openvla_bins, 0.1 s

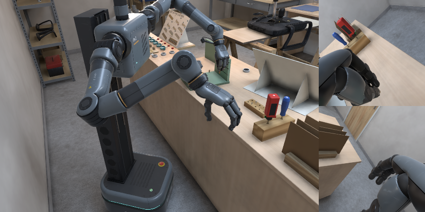R 201 43 796, 17 86 47, 83 14 -54, 67, tips 17 5 124, 27 88 125, 6 88 124, -16 89 121. L 362 -226 1489, 6 84 53, -27 -50 82, 0, tips 17 -39 123, 24 -53 125, 6 -51 124, -13 -42 57. Base. Camera 814, -6 -84 -54

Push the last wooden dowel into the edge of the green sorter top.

128 128 128 128 128 128 177 128 128 128 128 128 128 128 128 128 128 128 128 128 129 129 128 128 128 2 128 128 128 128 128 128 128 128 128 128 128 128 128 128 128
